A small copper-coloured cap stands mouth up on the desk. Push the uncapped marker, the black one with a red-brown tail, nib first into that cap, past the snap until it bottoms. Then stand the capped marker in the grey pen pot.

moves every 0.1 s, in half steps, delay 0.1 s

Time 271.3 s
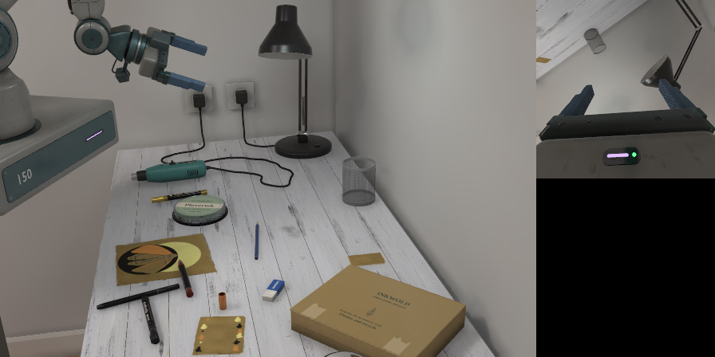C523 R464585602591538518500458591110e410474577

hold
R500504500
R500514500e500514500
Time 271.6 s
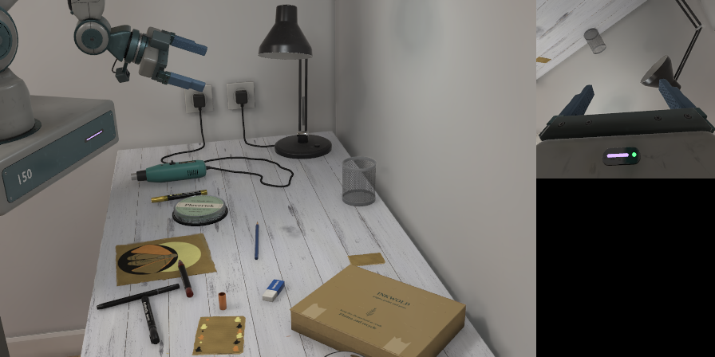C523 R464585602591538518500458591110e410474577

R500528500e499528498
R500542500e499542498
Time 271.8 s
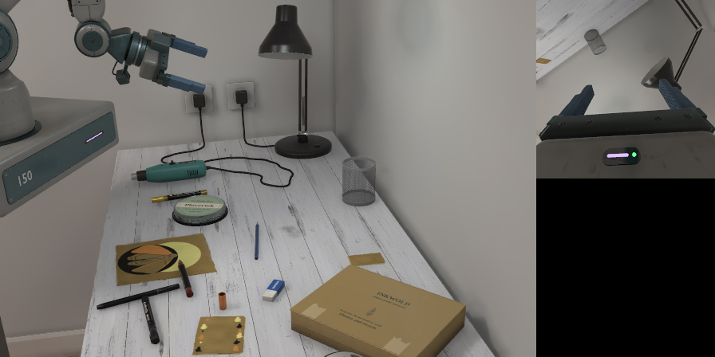C523 R464587602591538518500458591110e411475577

R500550500e503550505
R500554500e505554509
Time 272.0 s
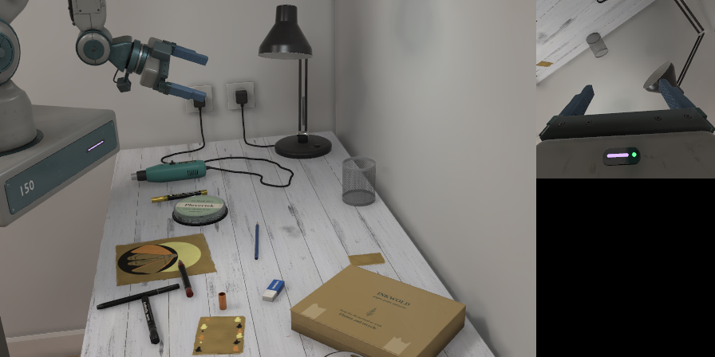C523 R464591602591538518500459591110e411479577

R500548500e503548505
R499544498e501544502
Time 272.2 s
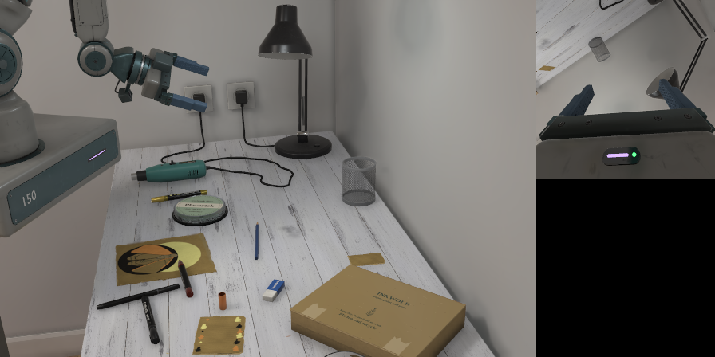C523 R464597603591538518500458591110e411485578

R499542498e500542500
R500542500e500542500
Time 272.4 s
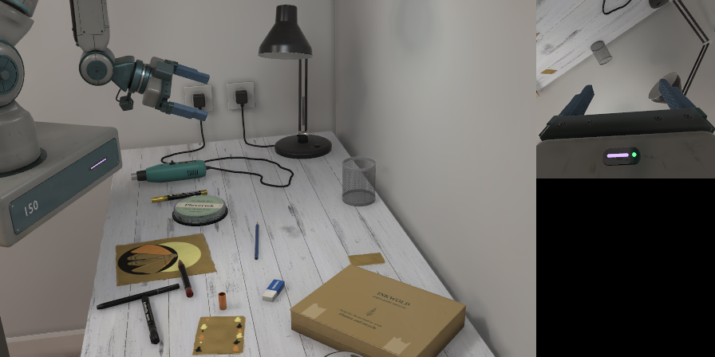C523 R464601602591538518500458591110e411489579

R500542500e500542500
R500540500e499542498
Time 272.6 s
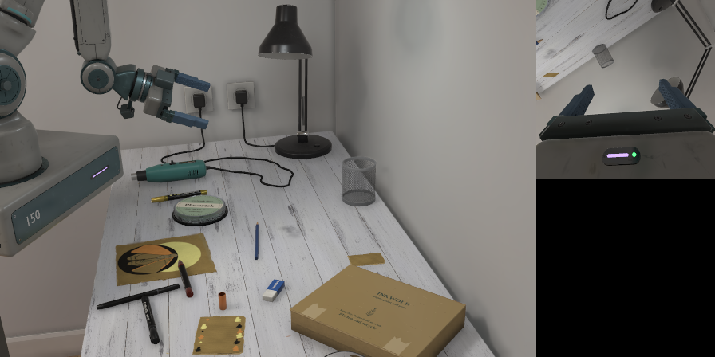C523 R464606603591538518500458591110e411494579

R499542498e499542498
R500542500e499542498
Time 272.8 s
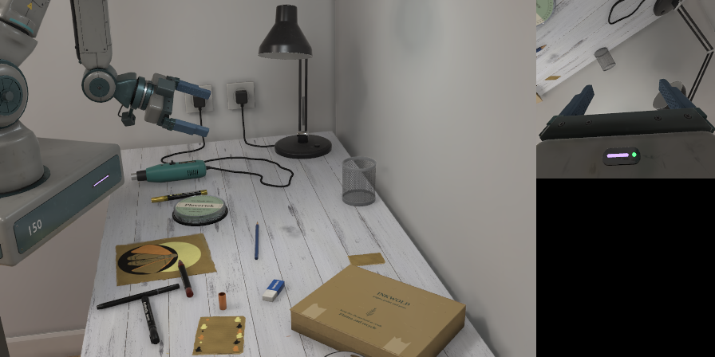C523 R464610602591538518500458591110e411498579

R500542500e500544500
R500538500e498540497
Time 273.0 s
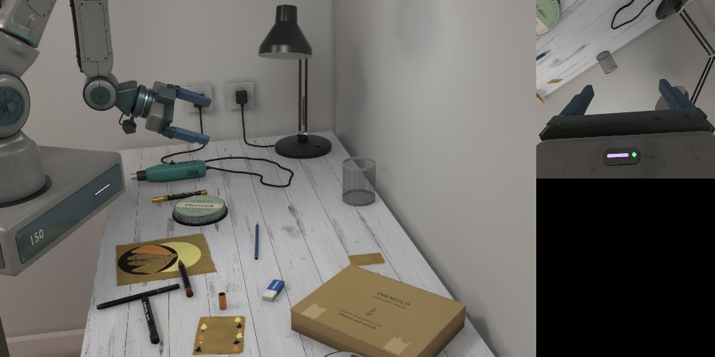C523 R464614602591538518500458591110e411503579

R499530498e493532488
R499516498e493518488
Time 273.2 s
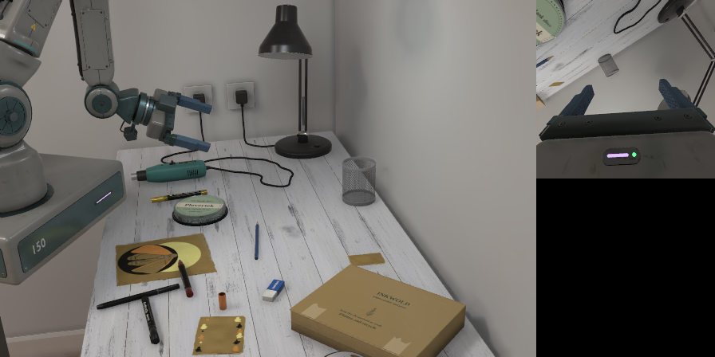C523 R464618602591538518500459591110e411507578

R500504500
hold
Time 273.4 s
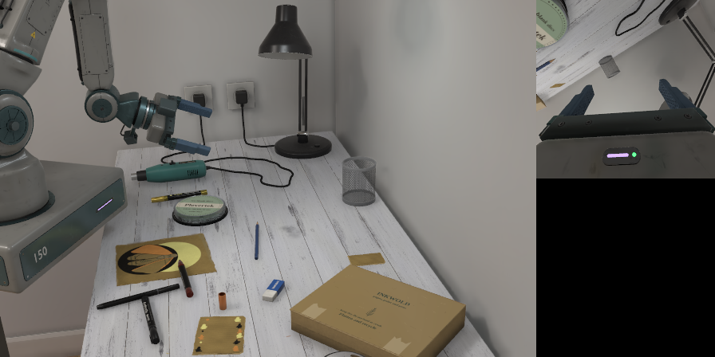C523 R464619602591538518500458591110e410509577

hold
hold
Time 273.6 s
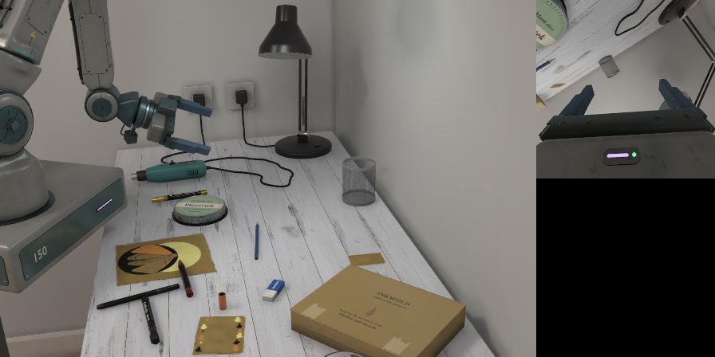C523 R464619602591538518500458591110e410509577

hold
R501500497
R503500494500504500500
R511500487503508501500
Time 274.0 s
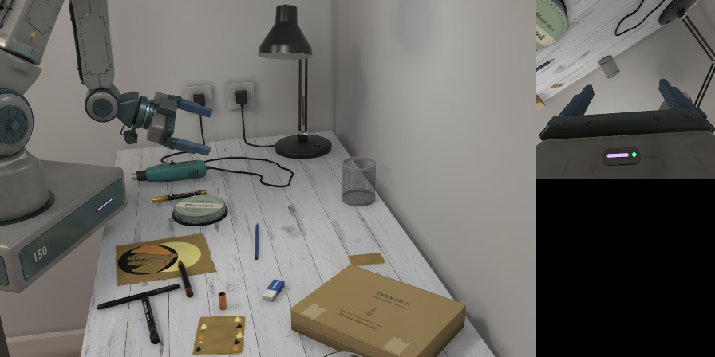C523 R464619602591538518500458591110e410509577

R518500479503512501500
R527500467504518500500e520502491
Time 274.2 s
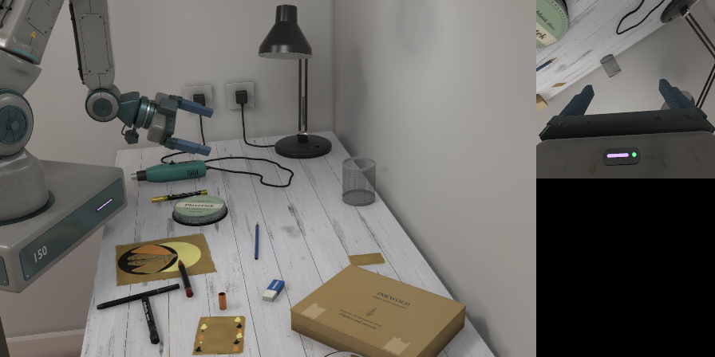C523 R465619601591538516502458591110e411509577

R531498457504524500500e525502488
R538498449507530501500e530502483
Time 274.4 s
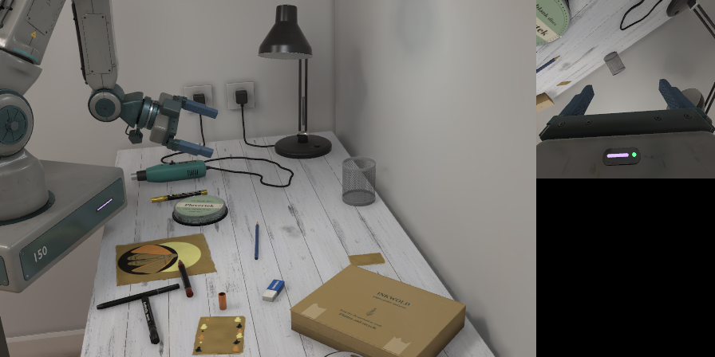C523 R468619598592538511507457590110e412509576

R539498439507534501500e529502479
R542500428509538500500e532502475
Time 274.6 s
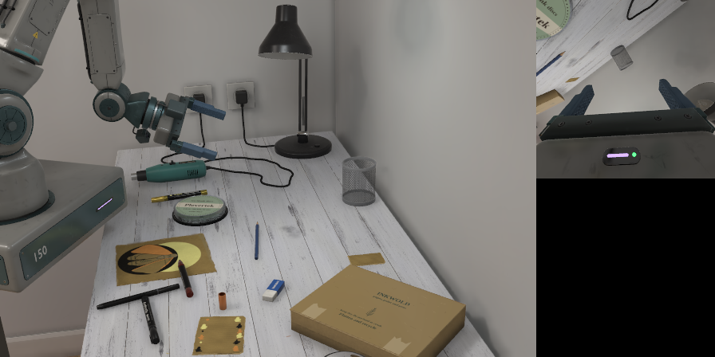C523 R472619593592538502516455588110e415509574

R541500418509542500500e535502473
R540500407512548500500e539502467
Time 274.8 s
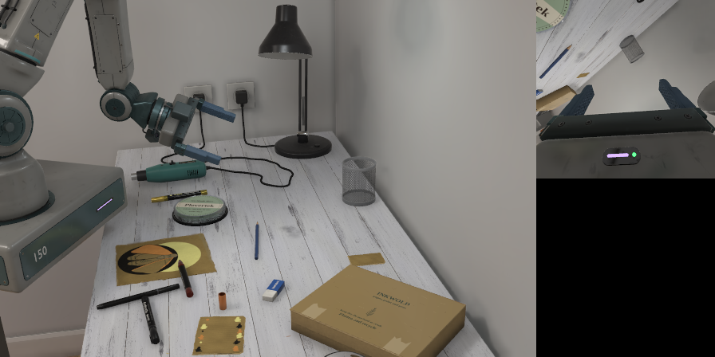C523 R476619586592538491528452583110e418509572

R537502399512552500500e541502463
R533502390513556499500e543502458
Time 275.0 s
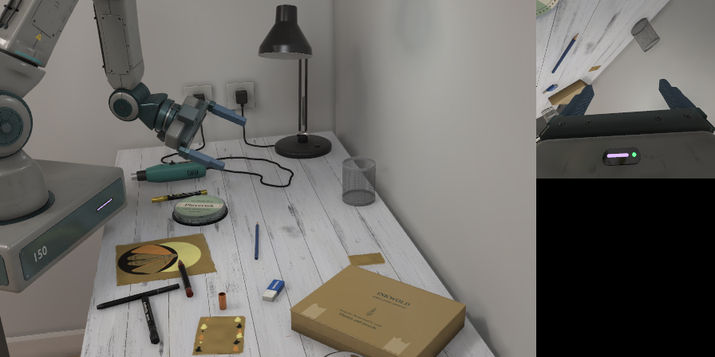C523 R480619577589539478541449576110e422510568

R524504383513560499500e542502452
R515506379513564499500e541502447
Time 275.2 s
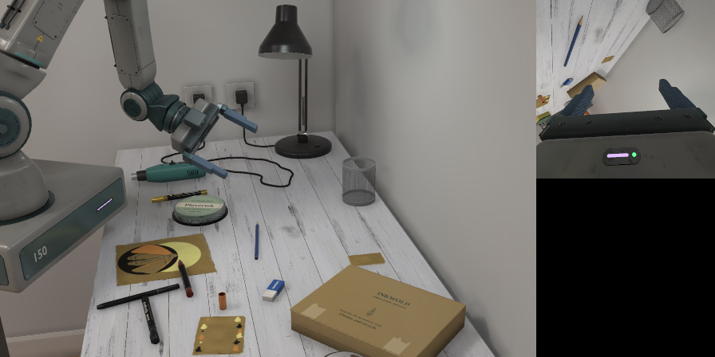C523 R483620566584540463555446564110e427510564

R504508376515566498500e540504441
R494508375515570498500e539502435
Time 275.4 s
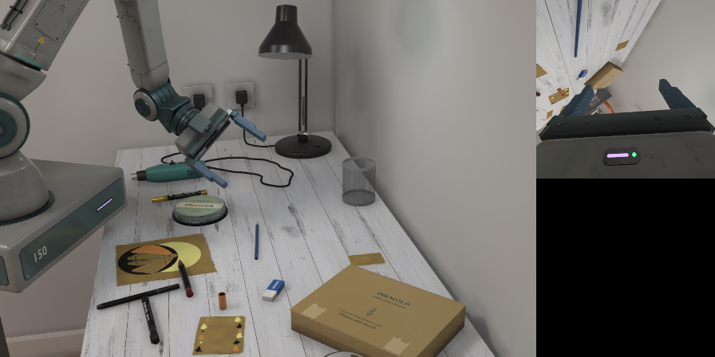C523 R485620553573543447567443548110e431510559

R483510375516572500500e536502429
R475512381518574499500e532502427
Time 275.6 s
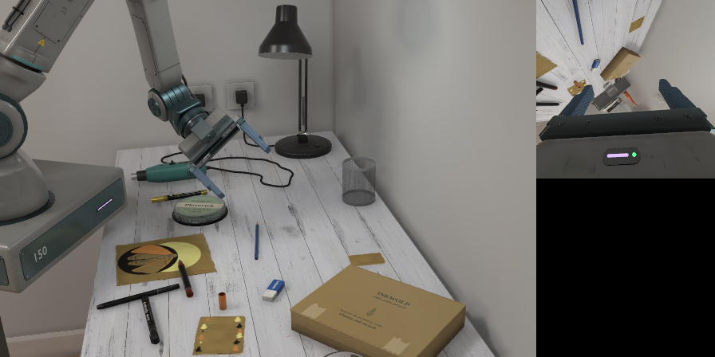C523 R485621541559546433576441527110e435511552

R464512387517576497500e528502423
R456514396517578497500e523504418
